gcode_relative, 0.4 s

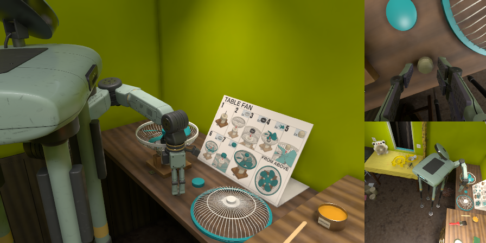R 262 -392 37, 0 0 -100, -100 -9 0, 46. Base. Camera -662 -309 664, 92 -11 -38, -12 -99 -2

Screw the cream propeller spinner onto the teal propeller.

G91 G1 X0.0 Y-0.4 Z-13.5 A0.3 B0.0 C-0.1 S45.8
